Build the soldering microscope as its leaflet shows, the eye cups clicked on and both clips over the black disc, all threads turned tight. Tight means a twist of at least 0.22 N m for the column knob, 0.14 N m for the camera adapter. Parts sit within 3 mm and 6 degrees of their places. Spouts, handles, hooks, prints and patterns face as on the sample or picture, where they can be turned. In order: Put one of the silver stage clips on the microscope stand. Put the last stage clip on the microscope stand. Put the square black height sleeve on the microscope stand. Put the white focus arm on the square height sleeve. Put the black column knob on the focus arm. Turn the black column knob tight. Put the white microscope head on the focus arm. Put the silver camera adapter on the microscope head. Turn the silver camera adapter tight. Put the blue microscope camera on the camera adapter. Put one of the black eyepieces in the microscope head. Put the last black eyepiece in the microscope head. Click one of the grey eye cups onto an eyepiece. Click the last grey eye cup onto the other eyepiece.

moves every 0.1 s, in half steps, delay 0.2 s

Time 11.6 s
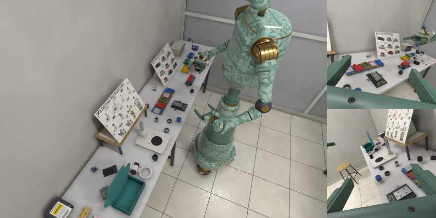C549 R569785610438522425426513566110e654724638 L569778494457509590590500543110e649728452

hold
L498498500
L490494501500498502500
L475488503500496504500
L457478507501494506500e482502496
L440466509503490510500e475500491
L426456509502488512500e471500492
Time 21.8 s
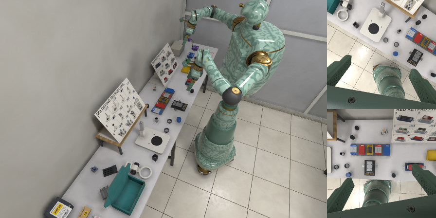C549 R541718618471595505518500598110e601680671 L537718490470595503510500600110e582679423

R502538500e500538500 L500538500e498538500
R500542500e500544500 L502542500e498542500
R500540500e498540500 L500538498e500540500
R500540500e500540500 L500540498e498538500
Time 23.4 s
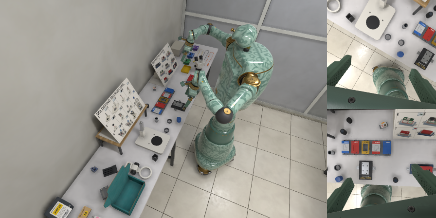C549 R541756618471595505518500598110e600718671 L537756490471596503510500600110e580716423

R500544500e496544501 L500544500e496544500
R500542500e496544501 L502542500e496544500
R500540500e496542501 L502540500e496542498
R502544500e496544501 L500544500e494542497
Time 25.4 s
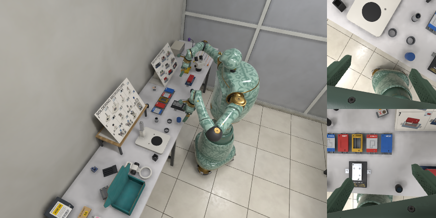C549 R541795618470595505518500598110e597760674 L537795490470596503510500600110e575756421

hold
hold
B501501500
B503504502
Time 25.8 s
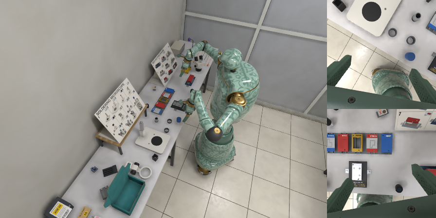C549 R541795618471595505518500598110e596760674 L537795490471596503510500600110e575756421

B506510504
B510516506
B514522508
B517528510
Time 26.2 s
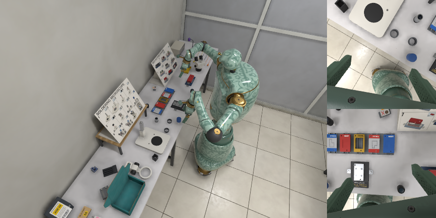C549 R539795615470595505517500599110e594760671 L535795487470596503509500600110e574756418

B519532511
B521536513
L502500500 B524540515
B526542515
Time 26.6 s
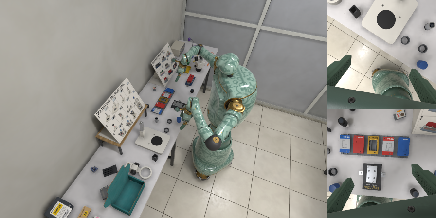C549 R528795599470595504514500599110e583760659 L529795470470596502506500600110e570756405

B527544516
B527545516
B528546516
B528546517
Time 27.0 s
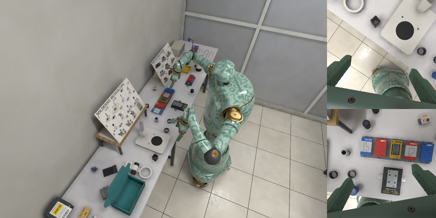C549 R514795574470595503509500600110e566760637 L521795446471596500501500600110e565756383

B527545516
B526543515
B524540514
B522536514
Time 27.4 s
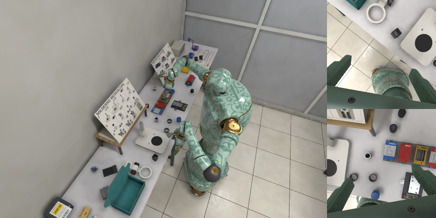C549 R500795548470595501504500600110e549760613 L513795420471596499496500600110e561756360

B520532512
B517528510
B514523508
B510516506
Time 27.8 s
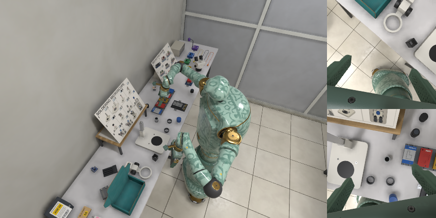C549 R490795527470595500500500600110e536760593 L508795400471596498492500600110e558756340

B506510504
B503505502
B502502501
B503502501
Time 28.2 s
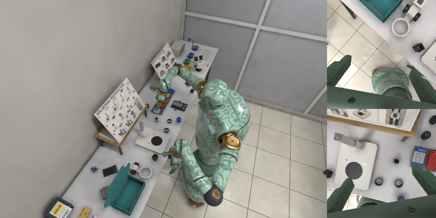C549 R486795518470595500499500600110e530760584 L506795391471596497490500600110e557756331

B506504502
B509507503
B511509505
B514511506
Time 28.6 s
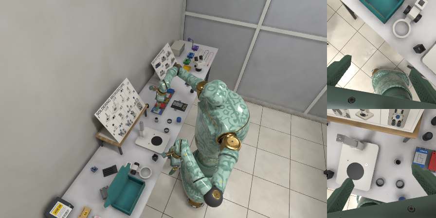C549 R484795516470595499498500600110e528760582 L505795390471596497490500599110e556756330

B516513506
B518514507
B520515508
B523517509
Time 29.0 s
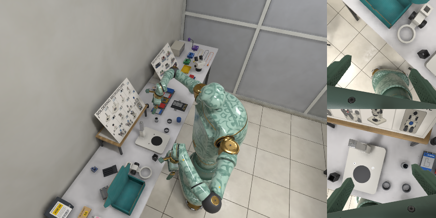C549 R478795508470595499496500600110e521760575 L501795382471596497488500599110e553756323

B524519510
B525520510
B527521511
B528522511
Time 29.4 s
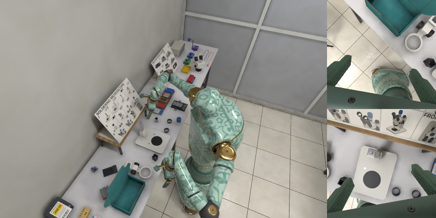C549 R468795495470595498494500600110e510760564 L495795369471596496485500599110e549756313

B529523511
B529523512
B530524512
B530524512
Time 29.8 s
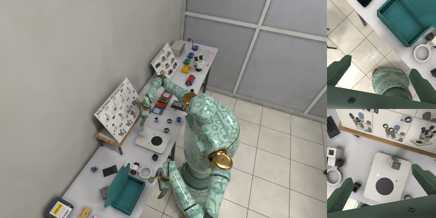C549 R456795479470595497490500600110e496760549 L487795354471596495482500598110e544756300

B530523512
B529523512
B528522511
B528522511
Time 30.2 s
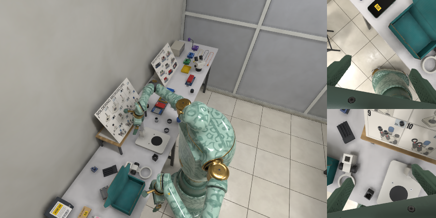C549 R445795460470595496486500599110e482760533 L480795337471596494478500598110e539756285

B527521511
B525520510
B524519510
B523518509
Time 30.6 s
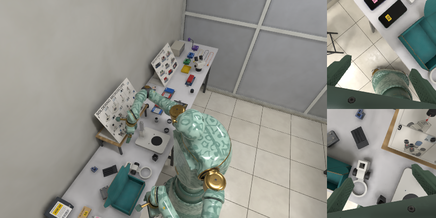C549 R434795444471595495483500599110e469760517 L474795322471596493475500597110e534756272

B520516508
B518514507
B516512506
B514511506
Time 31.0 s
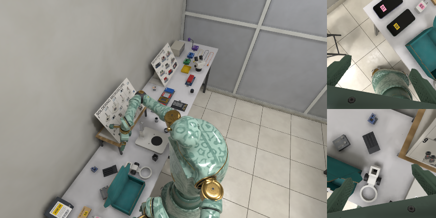C549 R427795430471595494481500598110e459760504 L470795309472596492472500596110e531756260

B511508505
B509506503
B506505502
hold
